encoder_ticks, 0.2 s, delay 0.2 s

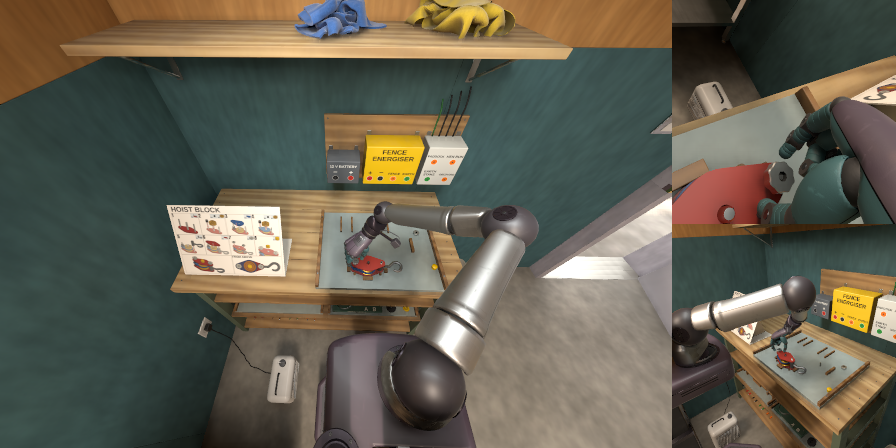R joints 38 76 57 92 -32 57 -102, 464 89 87, 1 0 -100, -55 84 -1, 25, tips 15 19 124, 15 74 125, 6 43 74, -10 40 66, -21 39 59. Torso joints 824. Base. Camera 19 155 865, 63 2 -78, 3 -100 0
2481,2917,2702,3096,1687,2698,889,25,15,19,124,15,74,125,6,43,74,-10,40,66,-21,39,59,824,0,0,2048

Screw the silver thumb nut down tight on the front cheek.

2361,2949,2711,2981,1611,2948,630,25,15,19,124,15,74,125,6,43,75,-10,40,66,-21,40,59,825,0,0,2048
